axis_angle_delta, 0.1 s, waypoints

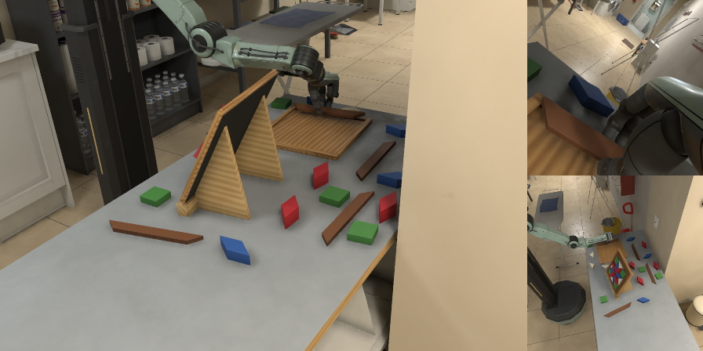R 681 197 47, 0 16 -99, -6 99 16, 24, tips 19 31 149, 31 74 150, 9 75 149, -14 52 68. Base. Camera 1497 -1314 755, -51 71 -49, 83 55 -5

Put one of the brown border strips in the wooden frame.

position: -0.4 0.0 -1.1; rotation: -0.40 -0.22 -0.89 2.1; gripper: 1.0; thumb: 0.2 1.7 -0.4; index: -0.2 -1.0 -0.3; middle: -0.1 -0.7 -0.3; ring: 0.0 0.0 0.0
